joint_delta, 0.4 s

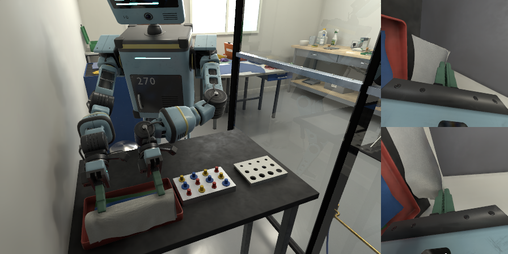R joints 73 -8 -31 35 26 -32 85, 767 2 157, 77 38 -52, 47 23 86, 2. L joints 81 13 -82 68 9 -81 1, 690 149 159, 75 41 -52, 46 24 85, 2. Torso joints 491. Base. Camera 1183 301 629, -89 -11 -45, -11 99 -2

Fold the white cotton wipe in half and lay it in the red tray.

R508487503442519542471501 L486492496475488522509501 B500500500
